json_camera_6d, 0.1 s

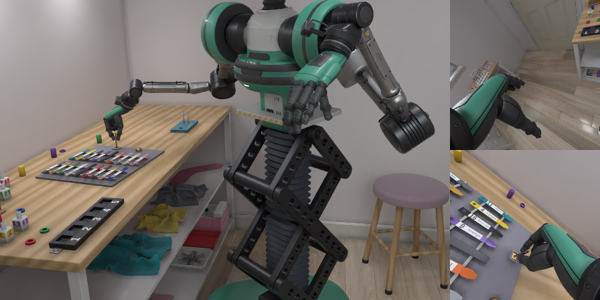R -433 -51 1873, 3 95 32, -94 -7 32, 0, tips 15 36 124, 16 55 125, 6 44 71, -10 40 63, -21 39 57. L 167 -59 945, 4 95 31, 79 -22 58, 96, tips 15 12 123, 21 -106 124, 4 -106 125, -13 -107 122, -28 -104 102. Base. Camera 576, -4 -95 -31
{"right": {"position": [-0.433, -0.051, 1.873], "rotation": [-0.329, 0.309, -0.893, -0.944, -0.073, 0.322], "gripper": 0.000, "thumb": [0.015, 0.036, 0.124], "index": [0.016, 0.055, 0.125], "middle": [0.006, 0.044, 0.071], "ring": [-0.010, 0.040, 0.063], "little": [-0.021, 0.039, 0.057]}, "left": {"position": [0.167, -0.059, 0.945], "rotation": [-0.617, -0.224, 0.755, 0.786, -0.222, 0.577], "gripper": 0.096, "thumb": [0.015, 0.012, 0.123], "index": [0.021, -0.106, 0.124], "middle": [0.004, -0.106, 0.125], "ring": [-0.013, -0.107, 0.122], "little": [-0.028, -0.104, 0.102]}, "base": [0.000, 0.000, 0.000]}

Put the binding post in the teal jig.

{"right": {"position": [-0.433, -0.051, 1.873], "rotation": [-0.329, 0.309, -0.893, -0.944, -0.072, 0.322], "gripper": 0.000, "thumb": [0.015, 0.038, 0.124], "index": [0.016, 0.053, 0.125], "middle": [0.006, 0.044, 0.071], "ring": [-0.010, 0.040, 0.063], "little": [-0.021, 0.039, 0.057]}, "left": {"position": [0.167, -0.059, 0.944], "rotation": [-0.617, -0.225, 0.754, 0.786, -0.222, 0.577], "gripper": 0.096, "thumb": [0.015, 0.012, 0.123], "index": [0.021, -0.106, 0.124], "middle": [0.004, -0.106, 0.125], "ring": [-0.013, -0.107, 0.122], "little": [-0.028, -0.104, 0.102]}, "base": [0.000, 0.000, 0.000]}
